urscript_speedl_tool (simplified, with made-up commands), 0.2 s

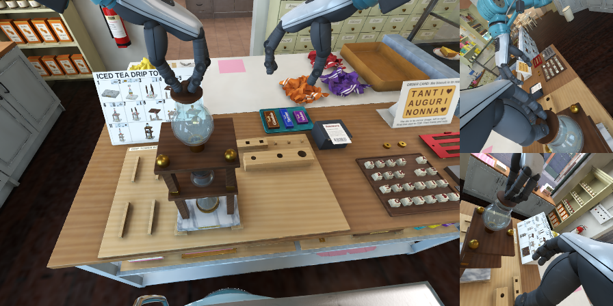R 117 202 362, 0 100 0, -83 0 56, 65, tips 15 7 124, 24 86 125, 6 87 125. L -74 189 303, -1 100 -1, -93 -1 -36, 7, tips 16 -34 124, 24 -55 125, 6 -57 125. Base. Camera 1444, 0 78 63, 100 0 0

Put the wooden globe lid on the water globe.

right: speedl(in_tool([0.000, 0.000, 0.000, 0.00, 0.00, 0.00]), a=5)
right: rq_move(81)
right: set_thumb([0.000, 0.000, 0.000])
right: set_index([0.000, 0.000, 0.000])
right: set_middle([0.000, 0.000, 0.000])
left: speedl(in_tool([-0.001, 0.000, 0.012, 0.00, 0.00, 0.00]), a=5)
left: rq_move(255)
left: set_thumb([0.000, 0.000, 0.000])
left: set_index([0.000, 0.000, 0.000])
left: set_middle([0.000, 0.000, 0.000])
set_base([0.000, 0.000, 0.00])
